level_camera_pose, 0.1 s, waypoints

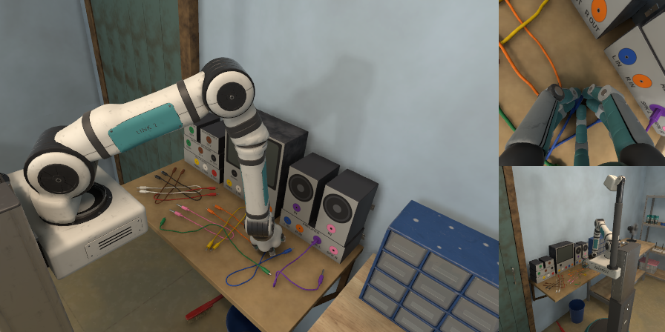R 126 828 792, 23 82 53, 77 18 -61, 19, tips 0 -16 147, 15 -5 147, 10 13 147, -13 16 149, -19 -6 148. Base. Camera 853, 4 55 83, 100 -7 0
R532707448523582553577518439019t500500500i500500500m500500500r500500500l500500500 B500500500

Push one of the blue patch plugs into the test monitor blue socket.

R531706448523581553577518439021t500501499i500500499m499500499r489495501l497513500
